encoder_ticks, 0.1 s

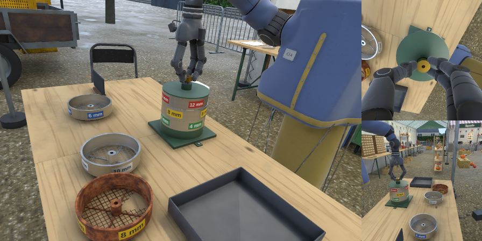R joints 127 24 -111 113 -72 30 -25, 659 -36 217, -2 1 -100, -93 -38 1, 21, tips 0 -21 175, 15 23 177, -15 23 177. Torso joints 509. Camera 1049 622 445, -45 -76 -46, -88 46 9
3497,2323,780,3336,1233,2388,1765,21,0,-21,175,15,23,177,-15,23,177,509

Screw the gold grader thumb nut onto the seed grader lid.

3483,2331,799,3337,1214,2375,2040,7,0,4,163,15,2,169,-15,2,170,509
